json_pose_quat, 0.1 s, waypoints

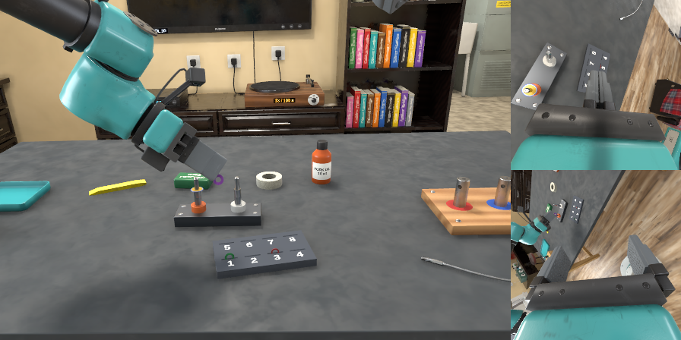R 446 -276 1145, 65 19 -74, -30 -83 -48, 94. L 774 52 934, 32 -72 -62, -73 -61 32, 0. Camera 295 -247 1155, 83 40 -38, 42 -91 -3
{"right": {"position": [0.446, -0.276, 1.145], "rotation": [0.184, -0.903, 0.228, -0.314], "gripper": 0.094}, "left": {"position": [0.774, 0.052, 0.934], "rotation": [0.310, 0.841, -0.317, 0.310], "gripper": 0.000}}

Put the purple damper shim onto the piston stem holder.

{"left": {"position": [0.782, 0.065, 0.950], "rotation": [0.368, 0.839, -0.269, 0.296]}}
